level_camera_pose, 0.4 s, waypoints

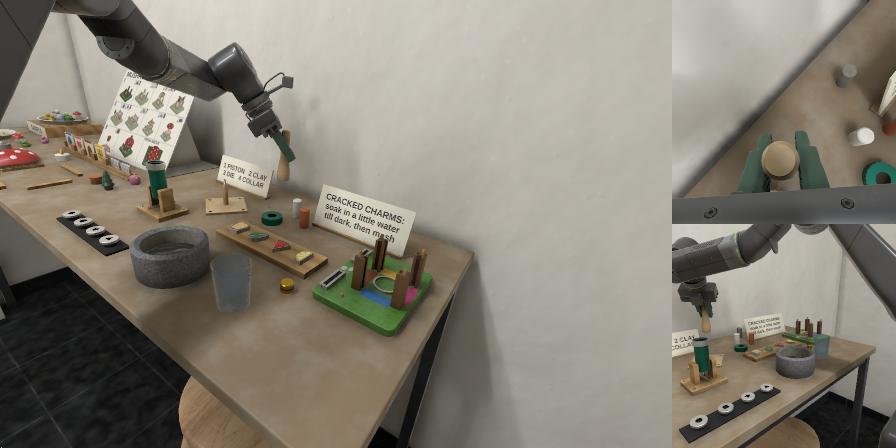R -100 190 783, 54 83 11, 21 0 -98, 20. Base. Camera 1114, 4 43 90, 100 -9 0
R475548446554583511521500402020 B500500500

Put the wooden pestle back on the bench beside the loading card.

R476561449556582511518500402009
